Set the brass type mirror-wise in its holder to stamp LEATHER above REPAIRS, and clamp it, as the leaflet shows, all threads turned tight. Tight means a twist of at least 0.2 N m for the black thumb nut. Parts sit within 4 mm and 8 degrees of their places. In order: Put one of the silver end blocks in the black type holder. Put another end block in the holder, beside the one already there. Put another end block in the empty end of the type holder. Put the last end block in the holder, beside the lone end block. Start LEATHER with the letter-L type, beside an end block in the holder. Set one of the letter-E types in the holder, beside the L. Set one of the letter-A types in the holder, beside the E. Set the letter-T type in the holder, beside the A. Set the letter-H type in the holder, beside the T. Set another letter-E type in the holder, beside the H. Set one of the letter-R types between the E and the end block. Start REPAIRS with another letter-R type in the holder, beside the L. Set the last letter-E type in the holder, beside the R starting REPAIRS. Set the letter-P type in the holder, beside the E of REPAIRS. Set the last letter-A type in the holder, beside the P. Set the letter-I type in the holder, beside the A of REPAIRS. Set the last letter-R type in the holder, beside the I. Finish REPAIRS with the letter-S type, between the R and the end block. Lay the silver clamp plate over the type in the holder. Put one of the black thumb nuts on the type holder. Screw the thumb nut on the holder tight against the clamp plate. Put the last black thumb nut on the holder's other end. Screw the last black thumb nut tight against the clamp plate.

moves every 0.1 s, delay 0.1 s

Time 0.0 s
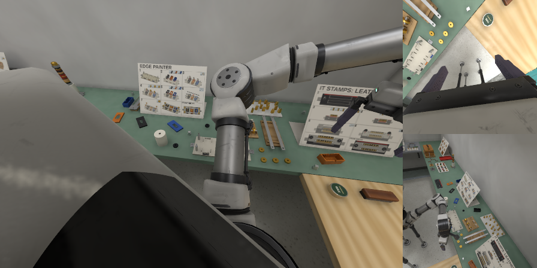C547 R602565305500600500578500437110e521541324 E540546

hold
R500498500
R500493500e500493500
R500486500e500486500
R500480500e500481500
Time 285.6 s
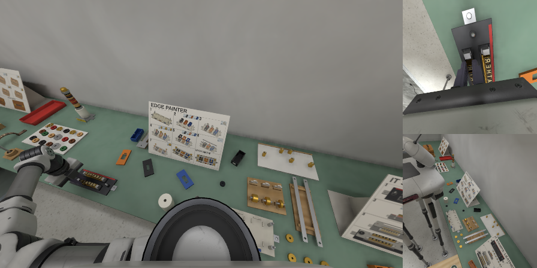C550 R356664311500600500526500597012e413589243 E500549

R501503500
R501503500
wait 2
R501503500500500500510
R501503500500500500509
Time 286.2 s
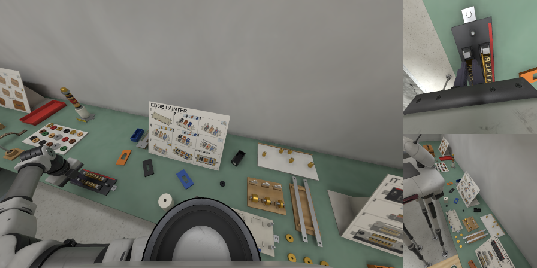C550 R357664311500600500526500597012e413589242 E500549

hold
hold
hold
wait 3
R501482500500502500500
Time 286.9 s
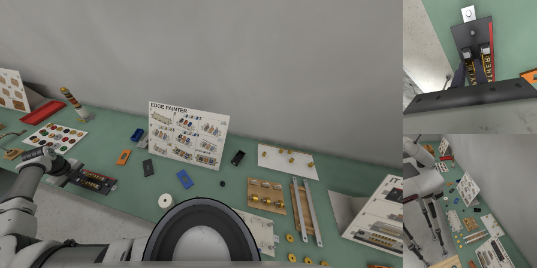C550 R357665310500600500526500597021e413589242 E500549

R507465499500503500500e499486490
R528465498500504500500e500484478
R550476498500506500500
R562486498500508500500
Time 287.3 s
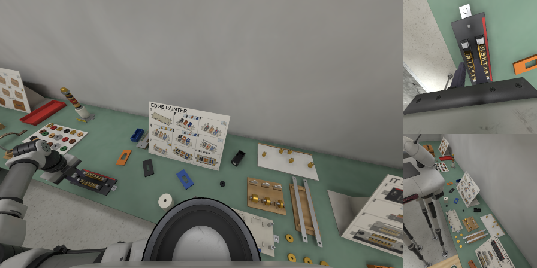C550 R363654310500600500530500596021e413584237 E500549

R565492497500509499500
R566496497499510499500
R567498498499510499500
R567499498500511499500e503500487
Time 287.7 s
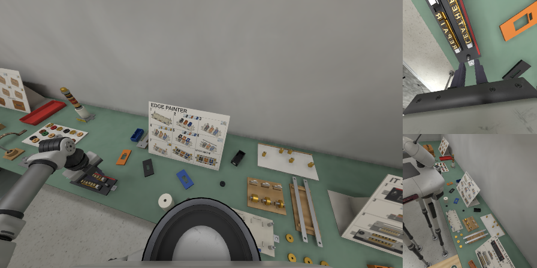C550 R390649310499600500542501591021e416579224 E500549

R567500498500512499500e502502491
R567500498500512499500
R567500500500512499500
R567501501500513499500
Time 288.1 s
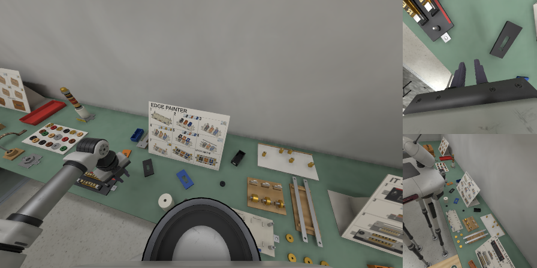C550 R419649309499600500557501582021e417579220 E500549

R567501502500514499500e495503519
R567501504500514499500e493505528
R567501507500514499500e493505538
R566500510499514499500e493507550
